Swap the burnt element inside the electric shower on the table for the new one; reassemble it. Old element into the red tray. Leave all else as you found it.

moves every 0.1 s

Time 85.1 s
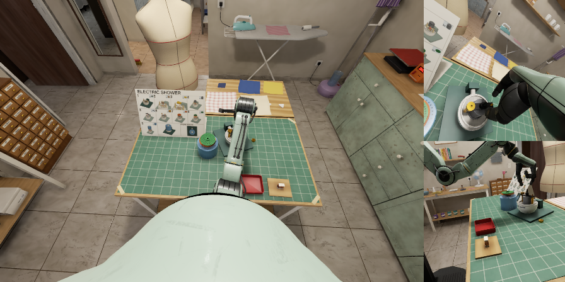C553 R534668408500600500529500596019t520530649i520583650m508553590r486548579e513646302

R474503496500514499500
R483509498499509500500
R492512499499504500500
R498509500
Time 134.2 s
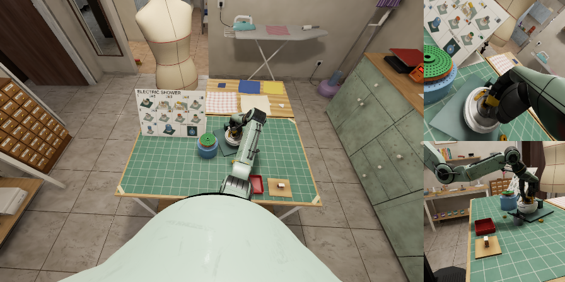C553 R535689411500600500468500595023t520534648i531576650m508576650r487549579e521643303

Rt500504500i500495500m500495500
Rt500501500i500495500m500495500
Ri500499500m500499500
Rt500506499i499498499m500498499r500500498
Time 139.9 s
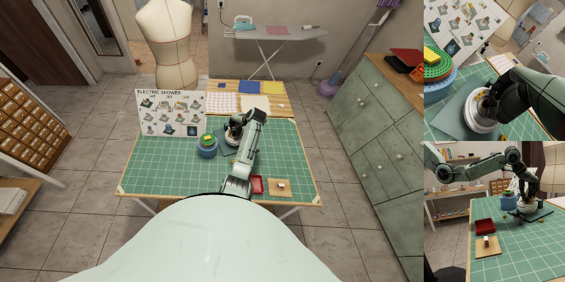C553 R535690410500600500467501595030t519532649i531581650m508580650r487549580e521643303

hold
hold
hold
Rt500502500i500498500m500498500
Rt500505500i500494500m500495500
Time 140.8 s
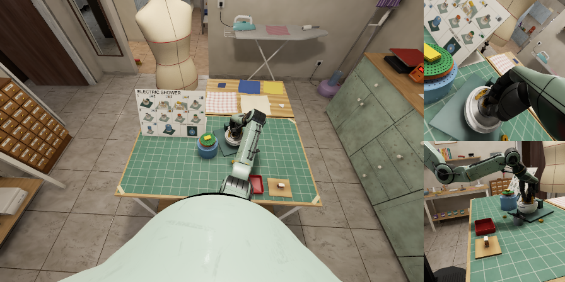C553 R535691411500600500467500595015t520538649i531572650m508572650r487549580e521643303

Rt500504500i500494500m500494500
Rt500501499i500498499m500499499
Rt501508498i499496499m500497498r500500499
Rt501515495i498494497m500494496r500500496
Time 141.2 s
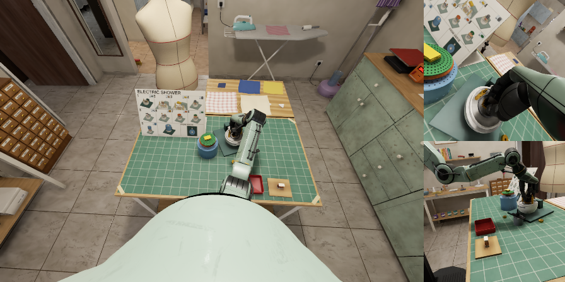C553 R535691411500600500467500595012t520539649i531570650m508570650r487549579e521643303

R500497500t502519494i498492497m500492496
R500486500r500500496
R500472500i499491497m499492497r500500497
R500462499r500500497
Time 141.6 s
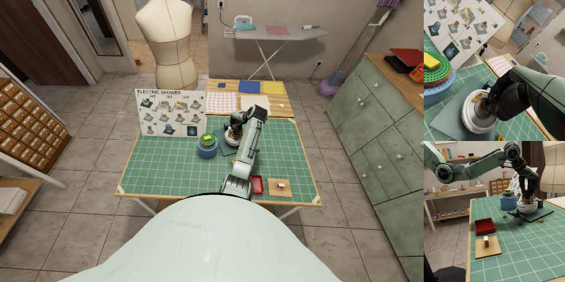C553 R535682410500600500467500595011t520540648i531570650m508570650r487549574e521643304

R500460497r500500497
R502471489499501500500r500501497
R505486479499502500500
R508497465500503501500r500501497
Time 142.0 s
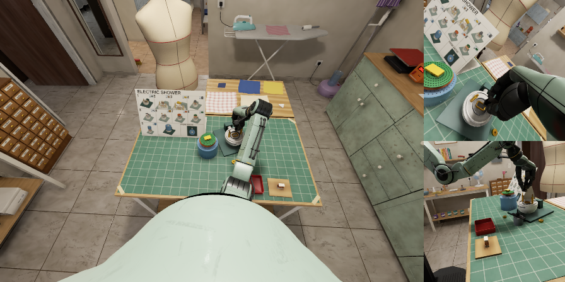C553 R537672404501600500470500595011t520540648i531570650m508570650r487550571e522644302

R510503454500503501500
R511510448499504500500
R511515448499504500500r500501498
R511519449499504500500
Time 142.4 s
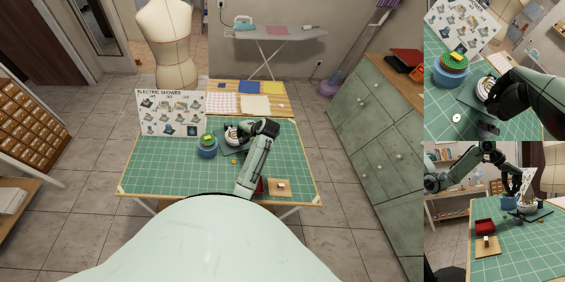C553 R542676381500600501476499597011t520540648i531570650m508570650r487550568e519653285

R511521450499504500500
R511522450499503501500
R511522450499503501500
R511522450498504500500
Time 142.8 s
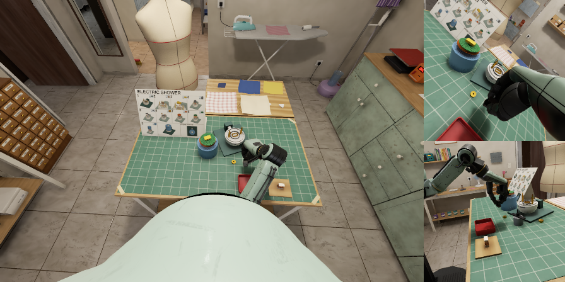C553 R547685359500600501481499598011t520540648i531570650m508570650r487551567e513659266

R511521450498504500500
R510521452499504500500
R509521458499503500500
R506522471499502500500
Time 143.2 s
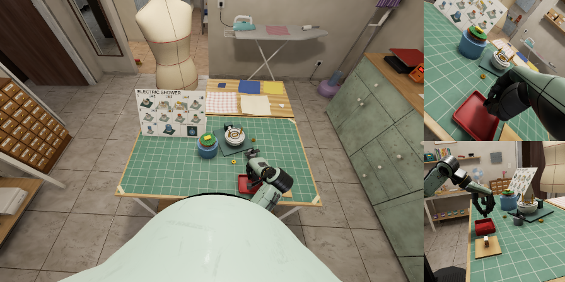C553 R551694340500600501486499599011t520540648i531570650m508570650r487551567e504662252

R504522485
R501514494
hold
hold
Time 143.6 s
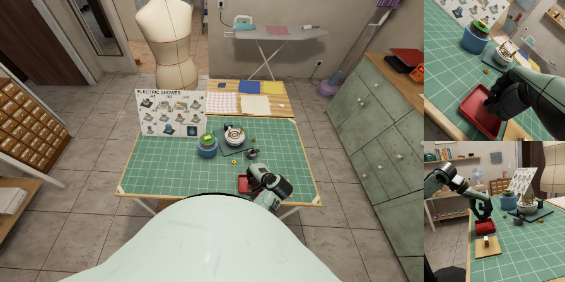C553 R552699337500600500487500599011t520540648i531570650m508570650r487551567e502662249

R500500500
R500501500
R501507499
R502513497500500499500
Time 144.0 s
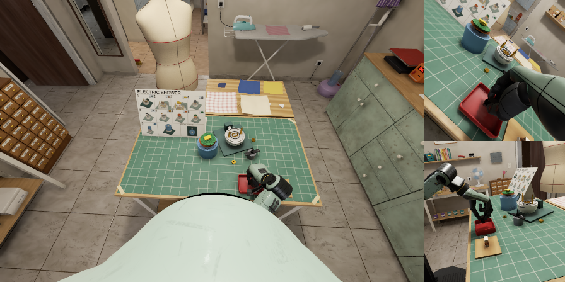C553 R552701337500600500487500599011t520540648i531570650m508570650r487551567e502662249

R501516497
R500515499
R500513499
R500511500
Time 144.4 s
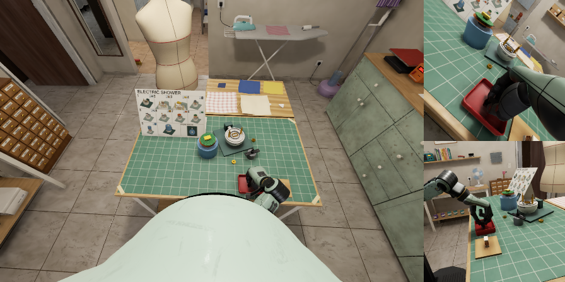C553 R552708336500600500487500599011t520540648i531570650m508570650r487551567e500662247

hold
R500501500500500500500
hold
hold
Rt501513496i499493498m500493497r500501500
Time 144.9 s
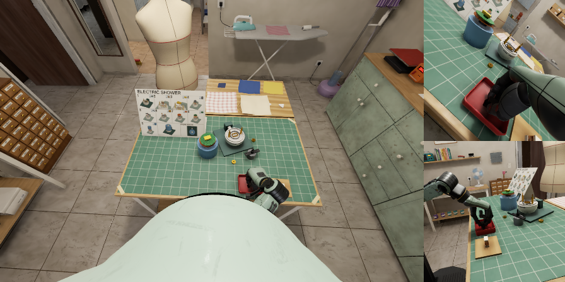C553 R552709336500600500487500599011t520540648i531570650m508570650r487551567e500662247

R500500500500499500500t500504499i500498499m500498499r500501500
Rt500499500i500501500m500501500r500499500
R500500500500501500500r500499500
R500500500500501500500i500501500m500501500
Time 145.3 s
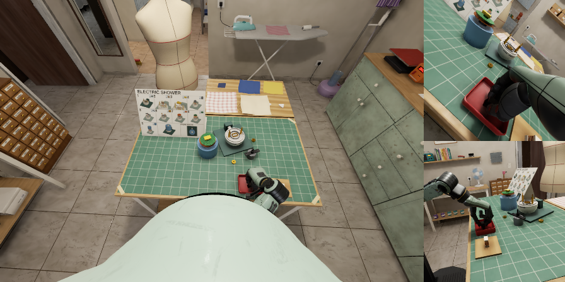C553 R552709336500600500487500599014t520538649i531571650m508572650r487551567e500662247

R500498500500499500500t500499500i500501500m500501500
R500487500t500497500i500503500m500503500
R502477501500500500500t500493500i500508500m500508500r500499503
R509476500500502500500t500493500i500508500m500508500r500499506
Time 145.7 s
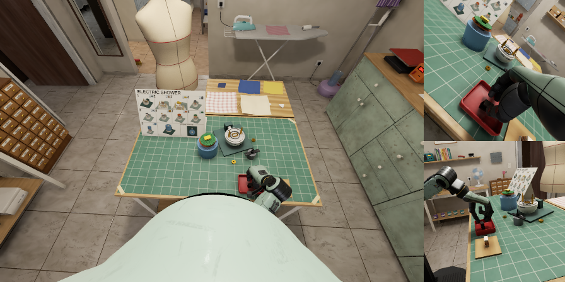C553 R553702336501600500487500599023t519534648i531577650m508577650r487550569e501662248

R519481499500503500500t500496500r500500508
R534487498500505500500r500499507
R546490498499507500500r500499506
R552491498499508500500r500499504
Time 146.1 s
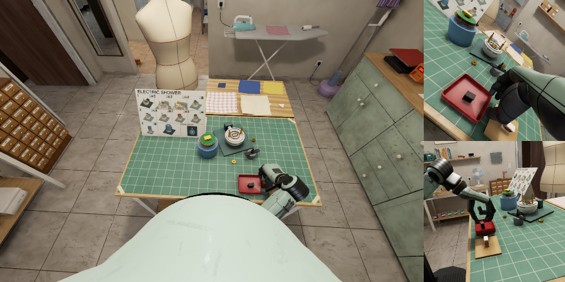C553 R570696336500600500495500600030t519531648i531580650m508581650r487549578e509661254

R553491498500508500500
R548492498500508500500
R541495498500507499500r500500501
R526504499500504499500
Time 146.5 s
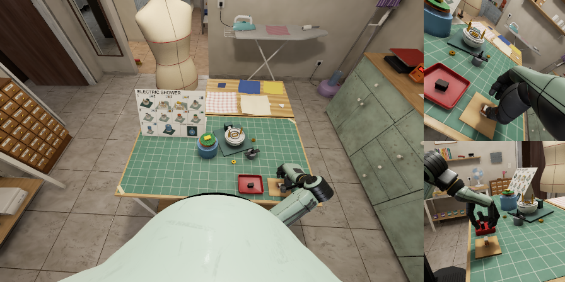C553 R589694335500600500506500600030t519531648i531580650m508581650r487549580e521659261

R513512499499502499500
R504509500
R500503500
hold
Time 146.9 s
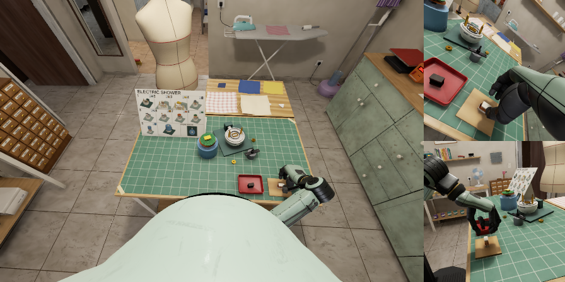C553 R592697335500600499507501600030t519531648i531580650m508581650r487549580e523658261

hold
R501507500
R501515501
R501518501
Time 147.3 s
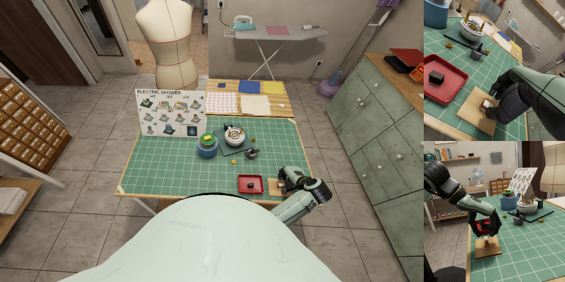C553 R592701335500600499507501600030t519531648i531580650m508581650r487549580e522659261

R501518500501501500500
R500515499
R500511500
R500506500
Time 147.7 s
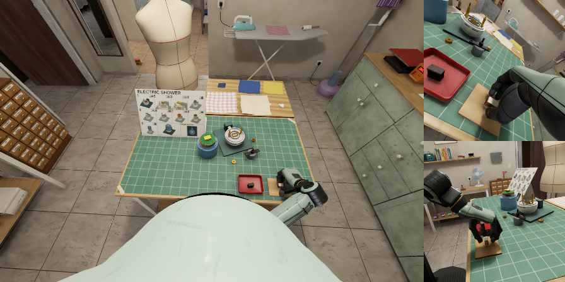C553 R592707335500600500508500600030t519531648i531580650m508581650r487549580e521659260

R500502500
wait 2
Rt500503500i499496500m500496500
Rt500505500i499494500m500494500
hold
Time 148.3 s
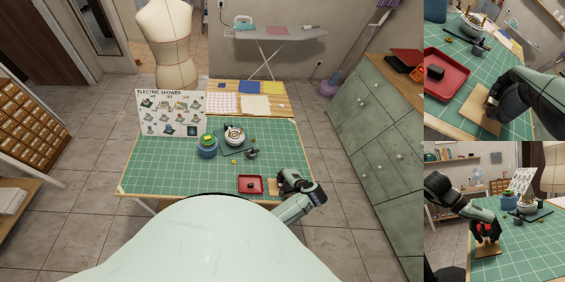C553 R592707335500600500508500600025t519534649i531577650m508578650r487549580e521659260

Rt500504500i500494500m500494500
Rt500503500i500494500m500494500
Rt500503500i500494500m500494500
Rt500504500i500494499m500494499
